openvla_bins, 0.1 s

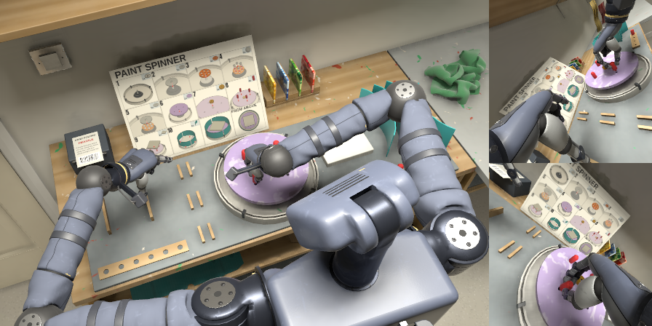R 30 33 1293, 3 58 82, -33 -77 55, 10, tips 15 34 124, 24 58 126, 6 60 124, -10 43 56, -22 42 50. L -224 37 1231, 16 39 91, -51 82 -26, 72, tips 15 13 123, 16 -105 124, 6 -43 74, -10 -40 67, -21 -39 60. Base. Camera 1199, -3 -58 -82

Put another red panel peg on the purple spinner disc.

128 129 130 128 128 128 0 128 128 128 128 128 128 128 128 128 128 128 128 128 128 128 128 128 128 128 128 128 192 128 128 128 128 128 128 128 128 128 128 128 128 128 128 128 128 128 128
